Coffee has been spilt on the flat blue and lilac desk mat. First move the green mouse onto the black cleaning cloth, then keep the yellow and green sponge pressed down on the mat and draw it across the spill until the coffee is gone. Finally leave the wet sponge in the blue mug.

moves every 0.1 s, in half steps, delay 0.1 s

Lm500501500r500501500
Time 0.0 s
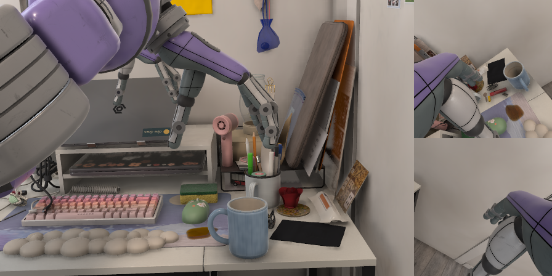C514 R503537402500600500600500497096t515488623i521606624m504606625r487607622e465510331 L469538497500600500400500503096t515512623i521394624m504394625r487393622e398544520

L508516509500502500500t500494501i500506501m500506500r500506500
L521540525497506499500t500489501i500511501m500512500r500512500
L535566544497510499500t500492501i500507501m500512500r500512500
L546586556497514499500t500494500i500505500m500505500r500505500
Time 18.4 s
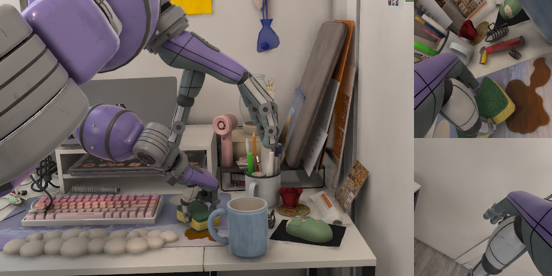C514 R503537402500600500600500497096t515488623i521606624m504606625r487607622e465510331 L492609511492597523410503457025t513481625i514427626m506457572r490460564e406549520

L504504450
L504504450
L502504451
L503504453
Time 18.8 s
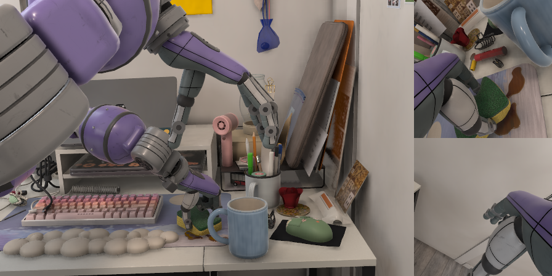C514 R503537402500600500600500497096t515488623i521606624m504606625r487607622e465510331 L493609502492597524410503457025t513481625i514427626m506457572r490460564e412547519

L502504456
L503504460
L503504465
L509504473e522498493
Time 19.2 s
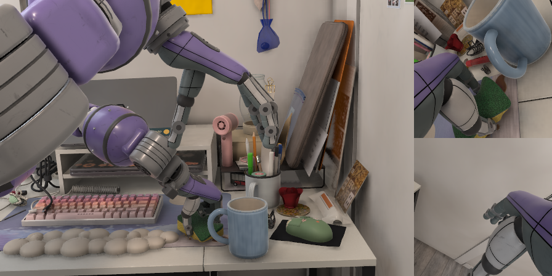C514 R503537402500600500600500497096t515488623i521606624m504606625r487607622e465510331 L494609494492597524410503457025t512481625i514427626m506457572r490460564e417546518

L513504482e520502494
L516504492
L522504500
L525504505
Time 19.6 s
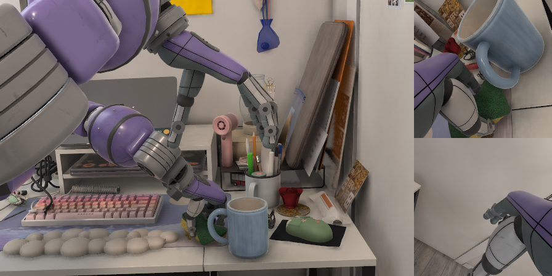C514 R503537402500600500600500497096t515488623i521606624m504606625r487607622e465510331 L497609493491597524410502457025t511482625i514427626m506457572r490460564e420546517

L525504510
L520504509i501508499
hold
hold
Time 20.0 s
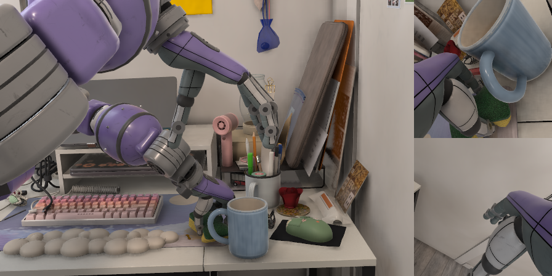C514 R503537402500600500600500497096t515488623i521606624m504606625r487607622e465510331 L500609495491597523409502458025t511482625i514429626m506457572r490460564e422545517

hold
hold
hold
hold
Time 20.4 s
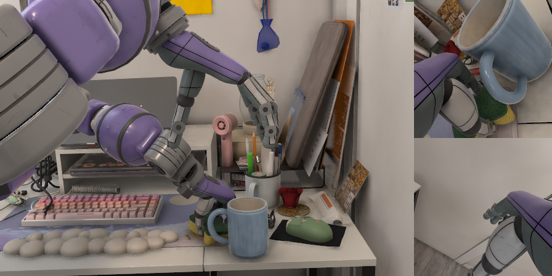C514 R503537402500600500600500497096t515488623i521606624m504606625r487607622e465510331 L500609495491597523409502458025t512483625i514429626m506457572r490460564e422545517

hold
hold
L490502492
L480502484
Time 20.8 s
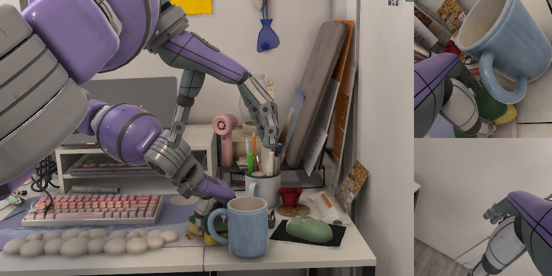C514 R503537402500600500600500497096t515488623i521606624m504606625r487607622e465510331 L500609494491597523409502458025t513482625i514429626m506457572r490460564e422545517

L472502478
L472502475
L470502476
L475502480
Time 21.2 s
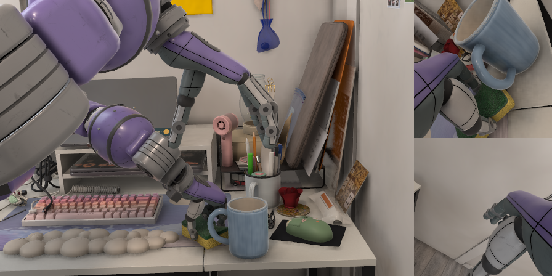C514 R503537402500600500600500497096t515488623i521606624m504606625r487607622e465510331 L495609490492597523409503458024t514481625i514426627m506457572r490460564e420546517

L479504485
L484504489
L488504493
hold
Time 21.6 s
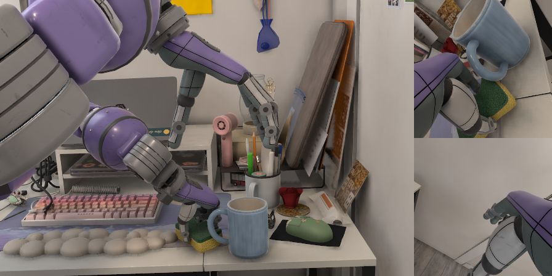C514 R503537402500600500600500497096t515488623i521606624m504606625r487607622e465510331 L492609488492597523409503458024t514480625i514426627m506457572r490460564e419546517

L496504498
hold
L497498499498500501500
L497474509494500499500
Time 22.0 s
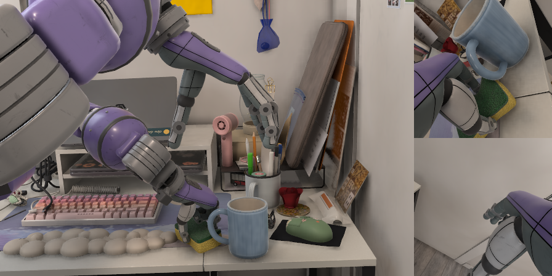C514 R503537402500600500600500497096t515488623i521606624m504606625r487607622e465510331 L492609488492597523409503458024t514480625i514426627m506457572r490460564e419546517

L494446520490500495500
L496426527477502486500
L495420525463504479500
L496426519455506474500
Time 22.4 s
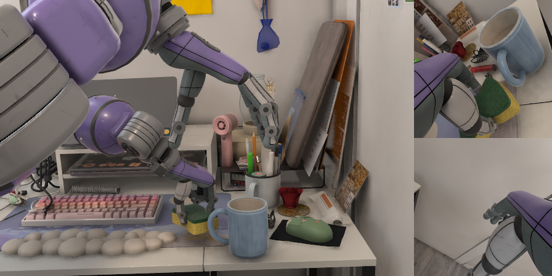C514 R503537402500600500600500497096t515488623i521606624m504606625r487607622e465510331 L491596491500600508409504458024t514481625i514427627m506457572r490460564e405548520

L496428519451506472500
L496432517451506472500e422532493
L496434517451506472500
L500440514453506471500
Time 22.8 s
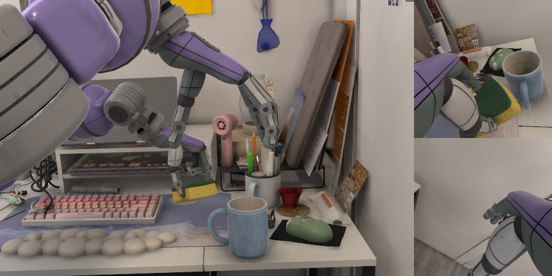C514 R503537402500600500600500497096t515488623i521606624m504606625r487607622e465510331 L491582494519595474408508461024t514481625i514427627m506457572r490460564e388555519

L506446510453506471500
L519464497451506472500
L535480485451506472500
L547494477453506471500
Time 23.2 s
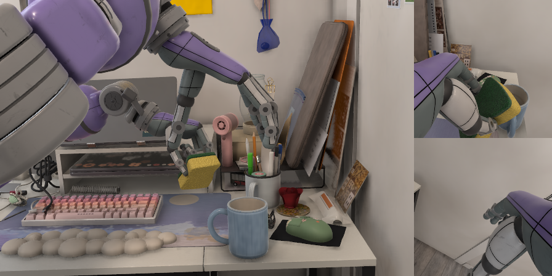C514 R503537402500600500600500497096t515488623i521606624m504606625r487607622e465510331 L495573492535575443409513461024t514481625i514427627m506457572r490460564e384561517

L554500473453506471500
L554502470451506472500
L553502471452506474500
L550502475455504474500
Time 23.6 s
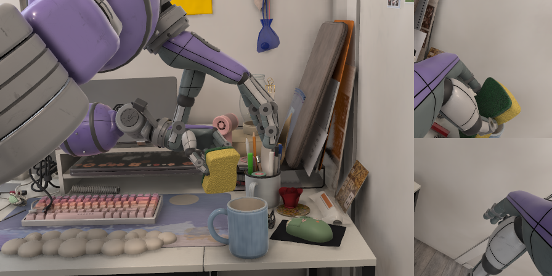C514 R503537402500600500600500497096t515488623i521606624m504606625r487607622e465510331 L506571486544544421410518460024t514481625i514427627m506457572r490460564e390564517

L544502476462504477500
L536502479468502480500
L527502483477502486500e529554482
L514502489486502493500e517530489
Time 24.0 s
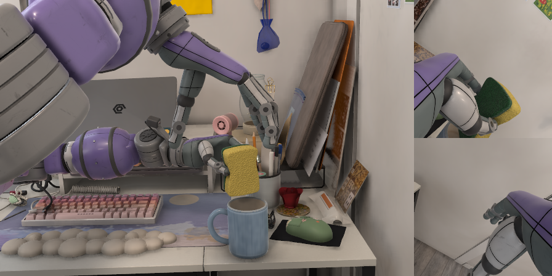C514 R503537402500600500600500497096t515488623i521606624m504606625r487607622e465510331 L514571481546519413412520457024t514481625i514427627m506457572r490460564e397576514

hold
hold
L500500500
hold
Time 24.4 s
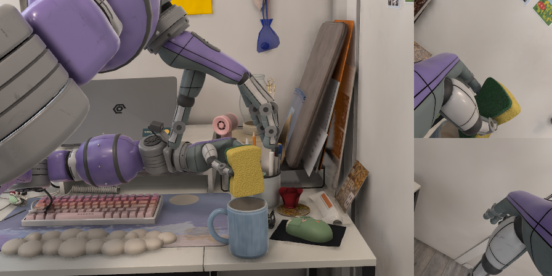C514 R503537402500600500600500497096t515488623i521606624m504606625r487607622e465510331 L515571481546516413412520457024t514481625i514427627m506457572r490460564e398577514

L502502499
L503512498495500508500
L507526496493500514500
L507534496493502512500
